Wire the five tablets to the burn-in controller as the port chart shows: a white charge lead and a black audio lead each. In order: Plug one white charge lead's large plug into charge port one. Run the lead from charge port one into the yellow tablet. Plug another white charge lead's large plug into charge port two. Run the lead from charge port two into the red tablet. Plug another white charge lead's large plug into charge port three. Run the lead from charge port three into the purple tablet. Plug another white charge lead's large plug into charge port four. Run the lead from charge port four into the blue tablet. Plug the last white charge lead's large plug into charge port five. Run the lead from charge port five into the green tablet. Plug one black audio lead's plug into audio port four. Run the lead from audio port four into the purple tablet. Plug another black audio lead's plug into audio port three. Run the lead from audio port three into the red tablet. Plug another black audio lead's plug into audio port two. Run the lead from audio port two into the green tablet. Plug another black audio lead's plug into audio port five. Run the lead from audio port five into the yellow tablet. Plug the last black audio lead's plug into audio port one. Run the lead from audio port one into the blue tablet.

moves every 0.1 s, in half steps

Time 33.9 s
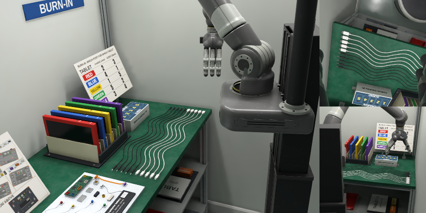C525 R558633655500600500481500402152t500408676i530590678m500590678r470590678e528515575

hold
R500504500
R500514500e500514500
R500528500e501528498
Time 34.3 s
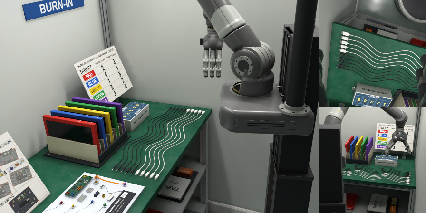C525 R558635655500600500481500402152t500408676i530590678m500590678r470590678e528516575

R500538500e500540500
R500548500e499544502
R500552500e499546504
R500544500e497542501
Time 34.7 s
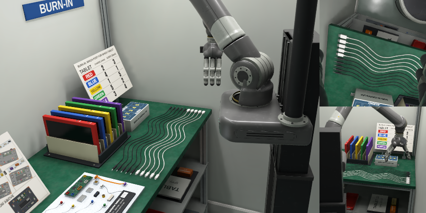C525 R558646655500600500481500402152t500408676i530590678m500590678r470590678e528526575

R500538500e498538499
R499538497e500538500
R501536498e501538498
R500538500e501540498
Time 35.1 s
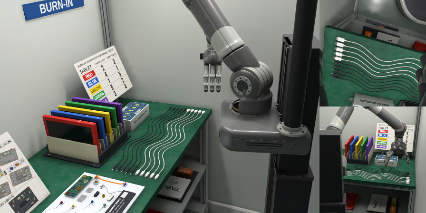C525 R558653655500600500481500402152t500408676i530590678m500590678r470590678e528535575

R500542500e500542500
R500540500e500540500
R500538500e500538500
R500538500e500538500
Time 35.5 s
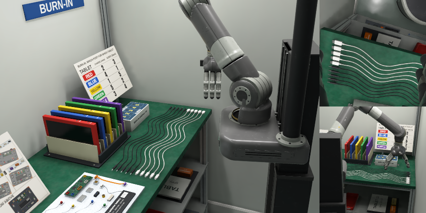C525 R558663655500600500481500402152t500408676i530590678m500590678r470590678e528544575

R500532500e501536496
R500520500e505528493
hold
hold
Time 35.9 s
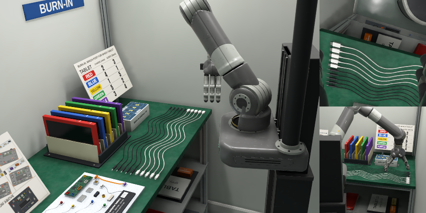C525 R558667655500600500481500402152t500408676i530590678m500590678r470590678e529549574

hold
hold
hold
B502500500
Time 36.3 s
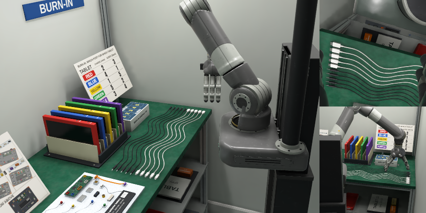C525 R558667655500600500481500402152t500408676i530590678m500590678r470590678e528549574

B511500500
B523500500
B527500500
B520500500
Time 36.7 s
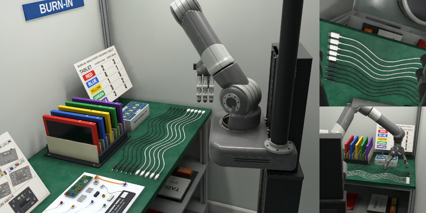C525 R548667657500600500481500402152t500408676i530590678m500590678r470590678e521549576

hold
hold
hold
hold
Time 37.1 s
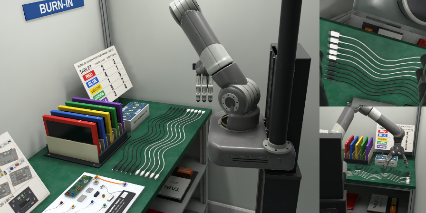C525 R548667657500600500481500402152t500408676i530590678m500590678r470590678e519549576

hold
Ri500505498r500505498
Ri500516492r500516492
R500500500i500522488r500522488
